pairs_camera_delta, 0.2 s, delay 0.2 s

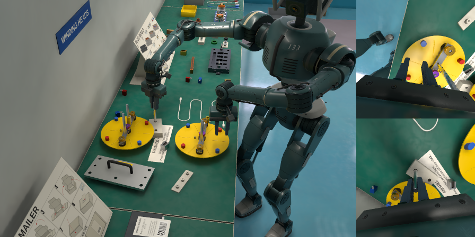R -109 -57 1762, 0 80 60, 81 35 -47, 11. L 183 57 1603, 0 80 60, -100 -1 1, 31. Base. Camera 1135, 0 -80 -60

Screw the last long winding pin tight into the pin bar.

R: position x=+15 y=-63 z=-25 rotation rx=-0.1 ry=-22.7 rz=-16.9 grip=-11 | L: position x=+0 y=+0 z=+0 grip=+1 | base forward=+0 left=+0 turn_left=+0.0
